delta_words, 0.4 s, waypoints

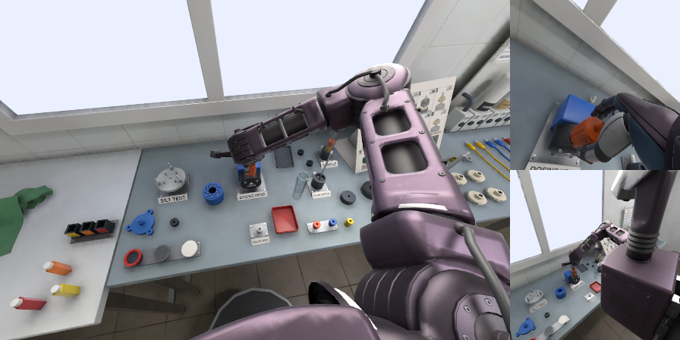R -18 481 397, -1 100 0, 21 0 98, 48, tips 13 9 105, 19 69 105, 5 70 105, -8 34 55, -18 33 49. Base. Head -18 52. Camera 614, 0 79 61, 100 0 0

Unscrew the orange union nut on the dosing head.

R right 1 up 1 cw 50 tipright 1 close 1t500499500i500500500m500500500r500500500l500500500 B500500500 E500500
